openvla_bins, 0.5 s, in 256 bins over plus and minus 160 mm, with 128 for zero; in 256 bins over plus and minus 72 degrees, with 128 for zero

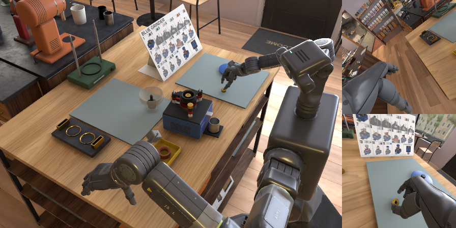R 283 -158 1763, -35 74 57, -22 -66 72, 21, tips 15 22 124, 15 72 125, 6 43 74, -10 40 66, -21 39 60. L -151 204 865, 2 73 68, 90 29 -34, 96, tips 15 12 123, 21 -106 124, 4 -106 125, -13 -107 122, -28 -104 102. Base. Camera 1142, -2 -73 -68

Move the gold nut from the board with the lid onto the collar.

130 132 132 122 108 150 57 128 128 128 128 128 128 128 128 128 128 128 128 128 128 128 128 128 128 128 128 128 255 128 128 128 128 128 128 128 128 128 128 128 128 128 128 128 128 128 128
